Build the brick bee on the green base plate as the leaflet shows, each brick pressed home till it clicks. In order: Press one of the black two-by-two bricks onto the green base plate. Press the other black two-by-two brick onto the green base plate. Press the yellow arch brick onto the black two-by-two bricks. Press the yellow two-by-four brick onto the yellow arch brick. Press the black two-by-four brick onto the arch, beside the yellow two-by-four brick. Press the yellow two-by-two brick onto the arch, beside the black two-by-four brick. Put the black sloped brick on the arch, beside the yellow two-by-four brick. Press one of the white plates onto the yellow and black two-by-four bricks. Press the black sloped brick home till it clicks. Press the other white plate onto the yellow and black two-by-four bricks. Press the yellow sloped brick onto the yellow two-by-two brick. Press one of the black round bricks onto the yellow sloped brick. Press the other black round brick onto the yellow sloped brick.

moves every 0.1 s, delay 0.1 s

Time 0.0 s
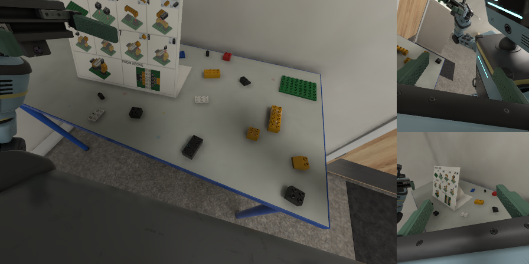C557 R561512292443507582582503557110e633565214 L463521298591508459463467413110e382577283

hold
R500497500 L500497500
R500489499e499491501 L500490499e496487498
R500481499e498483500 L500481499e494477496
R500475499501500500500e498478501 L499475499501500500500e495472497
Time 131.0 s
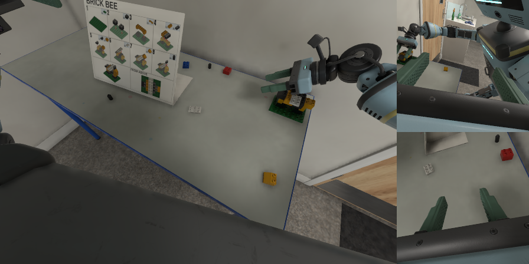C557 R553583353426556536543500590057e615552259 L440519309592508461461500408110e379574283

R445507494500493500500
R444507494501491501500
R444507494501491501500
R444507494500490501500
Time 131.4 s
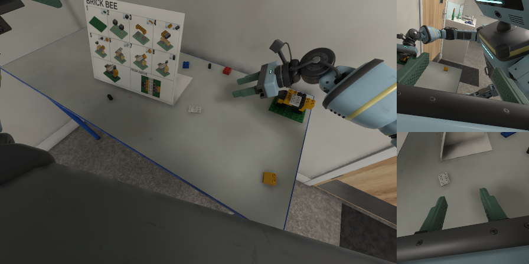C557 R526587350421556526531500595057e603555268 L440519309592508461461500408110e379574283

R445508494500490501500e467503519
R448511494500490501500
R455513495500491500500
R469518496500494500500
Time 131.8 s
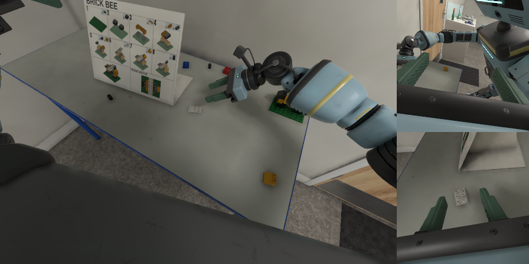C557 R503591348417555514517500599057e588558276 L440519309592508461461500408110e379574283

R484518498500497500500
R495512499
hold
hold
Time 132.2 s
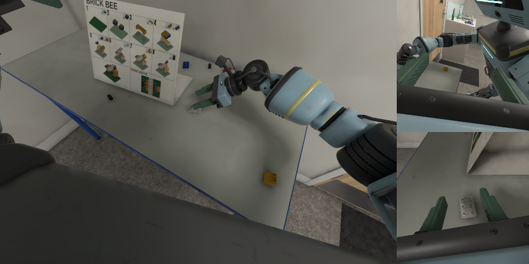C557 R496596347417555510512500599057e584561276 L440519309592508461461500408110e379574283

R500513500
R500524501
R500527500
R500521500
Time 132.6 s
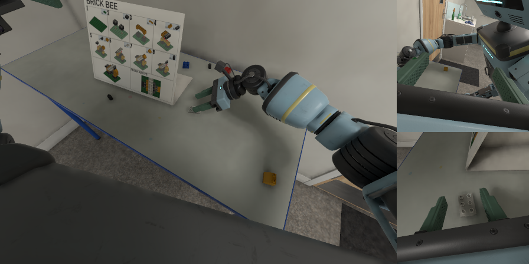C557 R496603347417555510513500599057e582565276 L440519309592508461461500408110e379574283

R500513500
hold
hold
hold
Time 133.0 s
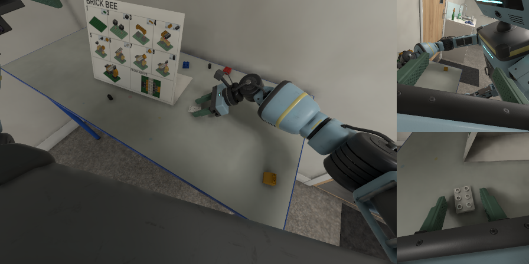C557 R496607347417555511513500599057e581567275 L440519309592508461461500408110e379574283

R501500500500500500460
R501500500500500500460
R500500500500500500460
R500500500500500500460
hold
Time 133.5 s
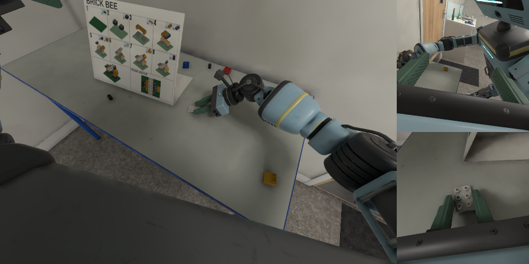C557 R496607347417555511513500599031e581567275 L440519309592508461461500408110e379574283

hold
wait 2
R500486500
R501471500500501500500
R509462496501505500500
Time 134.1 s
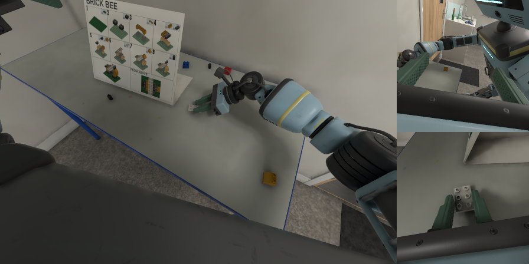C557 R496603347417555511513500599030e581566275 L440519309592508461461500408110e379574283

R519463492500509501500
R532473487500513501500
R539485484500517500500
R541492483500519500500e550476472
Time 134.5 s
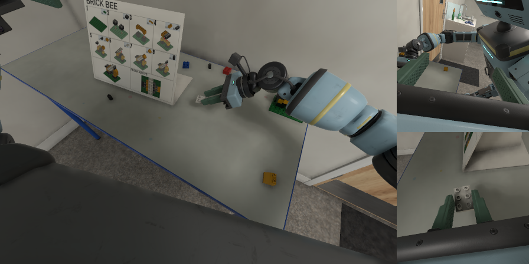C557 R509590342421555527532499595030e602555268 L440519309592508461461500408110e379575283

R540493483500519500500e543470473
R539494486500519501500
R537494489500519501500
R535494493499519500500
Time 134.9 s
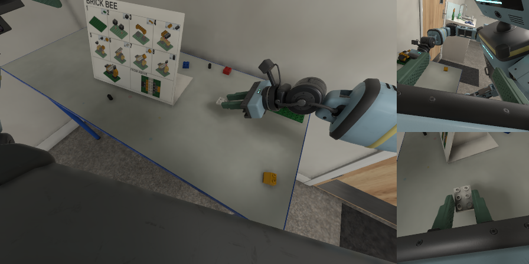C557 R526587336431554549558499582030e618543257 L440519309592508461461500408110e379574283

R533495496499519500500
R531496500499519501500
R531496502500520501500
R531496504500520500500
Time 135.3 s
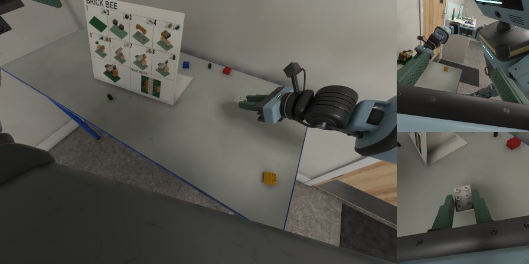C557 R539585335447554565578500563030e625546248 L440519309592508461461500408110e379574283

R529496505500520500500
R528496506500520500500e504507492
R527496507500520500500
R527496508500519500500
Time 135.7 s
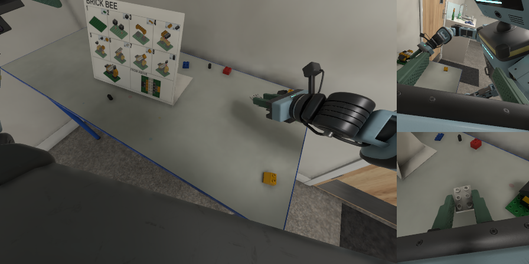C557 R552583338469554578593500537030e627550244 L440519309592508461461500408110e379574283

R526498508500519500500
R526497508500519500500
R526497507500520500500
R526497507500520500500
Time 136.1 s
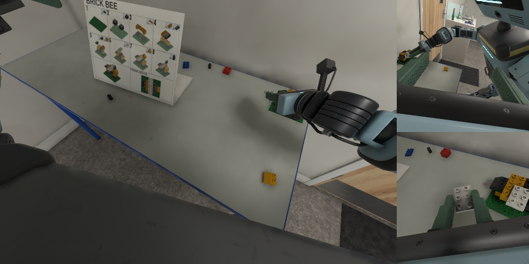C557 R563582341492554584600501510030e626553245 L440519309592508461461500408110e379574283

R526497507500519500500e494501508
R526497507500519500500e495499508
R526497507500519499500e493500510
R526497506500520500500e493501510
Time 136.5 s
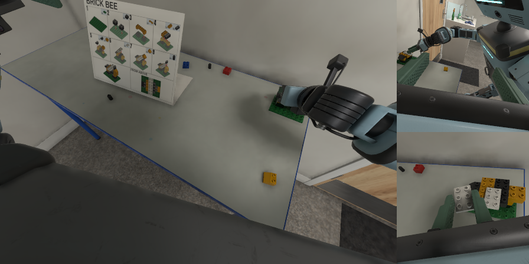C557 R574581344516554582598500481030e624553248 L440519309592508461461500408110e379574283

R526498505500520500500e492500511
R524500505500518500500
R521504505500516500500
R516511503500512500500
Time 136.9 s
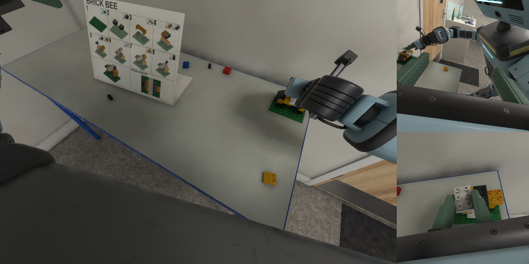C557 R585581346537555575589501455030e620554252 L440519309592508461461500408110e379574283

R509516501500507499500
R504512500
hold
hold
